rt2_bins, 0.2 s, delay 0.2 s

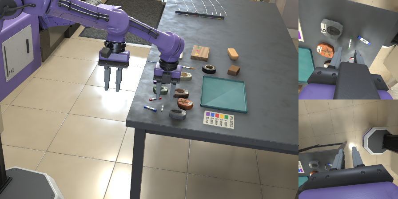R 506 -69 988, 3 -21 -98, -99 -15 0, 26. L 660 95 894, 0 0 -100, -100 -10 0, 40. Camera 847 -1164 1641, -16 84 -52, 97 24 8

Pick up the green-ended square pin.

0 128 130 128 128 128 137 185 127 128 124 128 128 128 168
